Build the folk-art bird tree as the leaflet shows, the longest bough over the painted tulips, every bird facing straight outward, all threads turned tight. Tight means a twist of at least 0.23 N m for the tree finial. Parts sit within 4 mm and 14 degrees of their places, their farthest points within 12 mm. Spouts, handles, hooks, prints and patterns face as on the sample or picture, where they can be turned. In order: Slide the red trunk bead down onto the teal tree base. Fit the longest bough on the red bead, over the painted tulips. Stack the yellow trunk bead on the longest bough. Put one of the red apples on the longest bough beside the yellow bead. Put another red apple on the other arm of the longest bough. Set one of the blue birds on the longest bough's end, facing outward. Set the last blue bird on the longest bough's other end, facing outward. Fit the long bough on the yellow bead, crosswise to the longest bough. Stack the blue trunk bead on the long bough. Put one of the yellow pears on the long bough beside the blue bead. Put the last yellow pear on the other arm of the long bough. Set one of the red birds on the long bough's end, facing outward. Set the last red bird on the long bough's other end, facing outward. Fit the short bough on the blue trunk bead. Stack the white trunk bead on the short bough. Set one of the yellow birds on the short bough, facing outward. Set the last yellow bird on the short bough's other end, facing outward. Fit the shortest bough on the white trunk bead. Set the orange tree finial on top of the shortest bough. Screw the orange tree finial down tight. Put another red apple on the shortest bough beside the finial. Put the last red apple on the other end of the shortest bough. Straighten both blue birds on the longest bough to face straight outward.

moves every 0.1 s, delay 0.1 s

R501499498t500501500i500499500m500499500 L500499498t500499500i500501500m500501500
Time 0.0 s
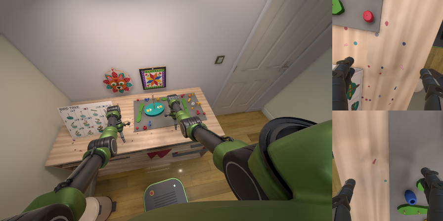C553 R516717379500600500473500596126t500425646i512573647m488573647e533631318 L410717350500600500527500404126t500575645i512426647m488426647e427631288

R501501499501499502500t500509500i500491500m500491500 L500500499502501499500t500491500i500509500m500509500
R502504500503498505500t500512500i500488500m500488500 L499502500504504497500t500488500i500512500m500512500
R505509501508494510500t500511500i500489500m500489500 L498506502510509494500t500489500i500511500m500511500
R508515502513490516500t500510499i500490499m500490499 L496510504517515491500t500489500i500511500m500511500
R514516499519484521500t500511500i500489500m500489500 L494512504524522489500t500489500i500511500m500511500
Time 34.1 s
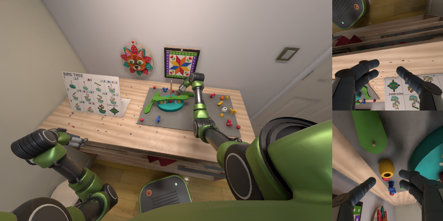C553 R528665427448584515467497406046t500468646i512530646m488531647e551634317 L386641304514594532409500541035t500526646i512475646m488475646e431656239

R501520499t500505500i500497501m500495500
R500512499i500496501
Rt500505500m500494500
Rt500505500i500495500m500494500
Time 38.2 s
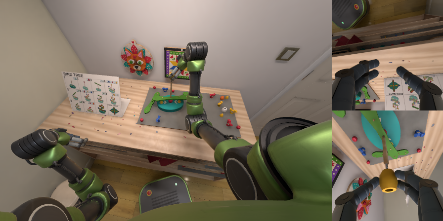C553 R509606396449585514467496406028t500477645i512522647m488522647e540628322 L386641304514594532409500541035t500526646i512475646m488475646e431656239

R500508499
R501510498
R501512498
R501513498
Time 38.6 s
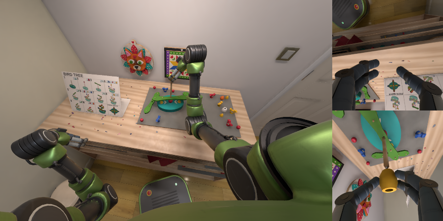C553 R509609395449585514467496406028t500477645i512522647m488522647e540630320 L386641304514594532409500541035t500526646i512475646m488475646e431656239

R500514499
R500514499
R500516499
R501522499
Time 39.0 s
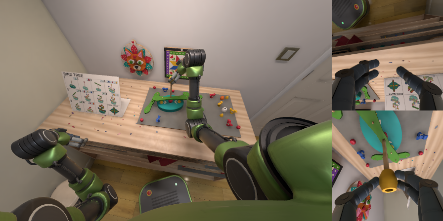C553 R509614396449585514467496406028t500477645i512522646m488522647e541633317 L386641304514594532409500541035t500526646i512475646m488475646e431656239

R501530499
R501541499
R500549499
R500555499
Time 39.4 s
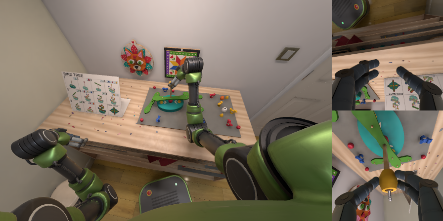C553 R509626396449585514467496406028t500477645i512522646m488522647e542639311 L386641304514594532409500541035t500526646i512475646m488475646e431656239

R500557499501500501500
R501551499
R501544498
R501532499
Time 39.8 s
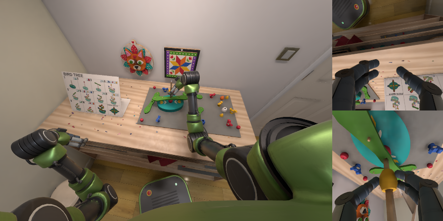C553 R509643396448584515467496406028t500477645i512522646m488522647e544645301 L386641304514594532409500541035t500526646i512475646m488475646e431656239

R501523499
R500513499
hold
hold
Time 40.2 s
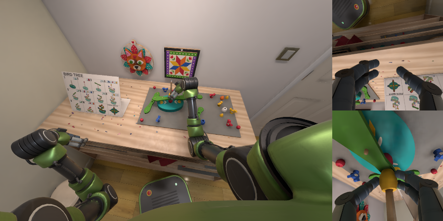C553 R509649396448584515467496406028t500477645i512522646m488522647e544647298 L386641304514594532409500541035t500526646i512475646m488475646e431656239

hold
Rt500505499i500496499m500494498
R501498499t500502500i500499500m500498500
Rt500499500i500501500m500501500
R501497499t500498500i500502500m500503500
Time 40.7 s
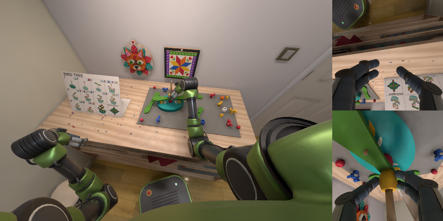C553 R509649396448584515467496406030t500476646i512523647m488523647e544647298 L386641304514594532409500541035t500526646i512475646m488475646e431656239

R502497499t500497500i500503500m500504500
R505496498t500496500i500505500m500504500
R511491496t500494500i500507500m500506500
R519485497500500499500
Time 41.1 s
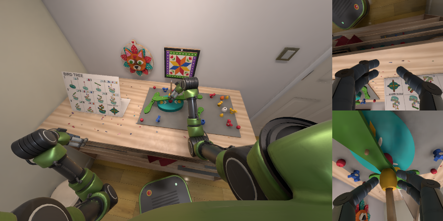C553 R510648395448584515467496406039t500471646i512527647m488528647e545647298 L386641304514594532409500541035t500526646i512475646m488475646e431656239

R532481510499499497500
R542481528499497494500
R542491551497494489500
R533504565496491483500t500504500i500495500m500495500
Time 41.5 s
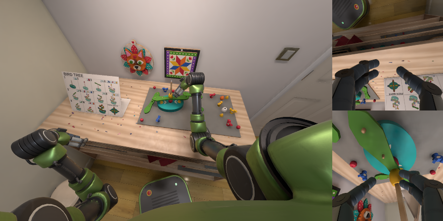C553 R522643403452587513470497405045t500468646i512531647m488531647e548642307 L386641304514594532409500541035t500526646i512475646m488475646e431656240

R510522570495488479500t500503499i500498499m500497499
R489535567494487478500t500507499i500495499m500494499
R473543557495489481500t500501500i500499500m500498500
R468544546496491485500t500503500i500497500m500497500
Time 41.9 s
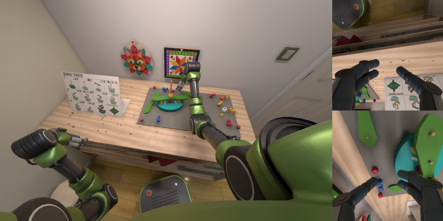C553 R522652424472596501482495402036t500473645i512527646m488526646e543626325 L386641304514594531409500541035t500526646i512475646m488475646e431656239

R474537531498495490500t500500501i500499500m500499500
R482528519500497494500t500503500i500498500m500498500
R490518509t500499500m500501500
R495511504t500499500m500501500
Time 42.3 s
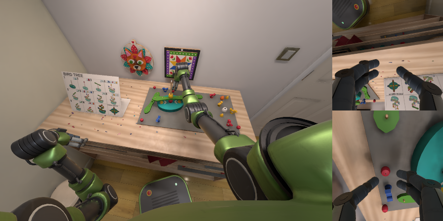C553 R516663433481598497486495401033t500475645i512525646m488524647e538616332 L386641304514594532409500541035t500526646i512475646m488475646e431656239

Rt500499500m500501500
hold
R500500499i500501500
hold
hold
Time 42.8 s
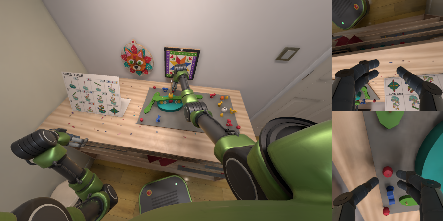C553 R515665434481598498486495401035t500474645i512525646m488525647e538616332 L386641304514594532409500541035t500526646i512475646m488475646e431656239

hold
R501503498500500501500
R501508498
R501514499
R500517499
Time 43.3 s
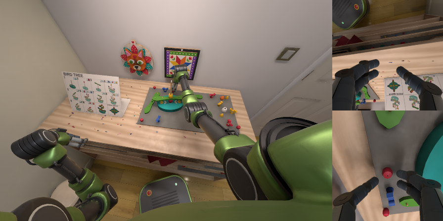C553 R515667433480598498486495401035t500474645i512526646m488525647e538616332 L386641304514594532409500541035t500526646i512475646m488475646e431656239

R500516499
R500513499t500504500i500497500m500496500
Rt500505500i500496500m500495500
R501503499m500495500
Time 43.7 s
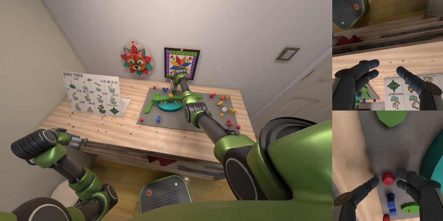C553 R515672434480598498486495401030t500476645i512524646m488523647e538616332 L386641304514594532409500541035t500526646i512475646m488475646e431656239

Rt500505500i500496500m500495500
Rt500505500i500496500m500495500
Rt500505500i500496500m500495500
Rt500505500i500496500m500495500
